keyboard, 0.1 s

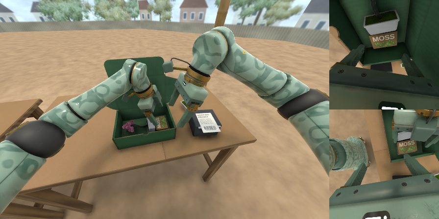R 39 261 275, -36 93 -9, -22 1 98, 98. L -31 350 362, 32 94 8, 16 -14 98, 98. Base. Head -12 42. Camera 1172, 0 67 74, 100 0 0

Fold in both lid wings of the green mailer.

R> d4 r12 w21 L> a7 r18 s3 i2 e6 j1
